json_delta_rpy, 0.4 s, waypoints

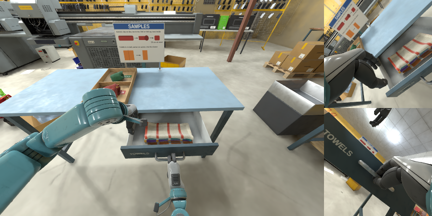R 421 -43 726, 81 2 -58, 58 2 81, 0, tips 14 45 122, 22 52 124, 5 51 122. L 474 118 923, 0 0 -100, -100 -2 0, 45, tips 15 -16 124, 21 -77 125, 4 -77 125. Base. Head 0 42. Camera 191 0 1278, 74 0 -67, 0 -100 0

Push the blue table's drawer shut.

{"right": {"position": {"x": 11.6, "y": 1.2, "z": 1.9}, "rotation": {"roll": 0.0, "pitch": -0.1, "yaw": 0.2}, "thumb": {"thumb_x": 4.8, "thumb_y": 26.5, "thumb_z": -14.8}, "index": {"index_x": -2.2, "index_y": -20.5, "index_z": -10.5}, "middle": {"middle_x": 0.2, "middle_y": -5.8, "middle_z": -2.9}}, "left": {"position": {"x": -0.7, "y": 0.0, "z": 0.4}, "rotation": {"roll": 0.0, "pitch": -0.1, "yaw": 0.0}, "thumb": {"thumb_x": -0.1, "thumb_y": -0.1, "thumb_z": 0.0}, "index": {"index_x": 0.7, "index_y": 0.3, "index_z": 0.3}, "middle": {"middle_x": 0.0, "middle_y": 0.1, "middle_z": 0.0}}, "base": {"forward": -0.4, "left": 0.0, "turn_left": 0.0}, "head": {"pan": 0.1, "tilt": -0.1}}
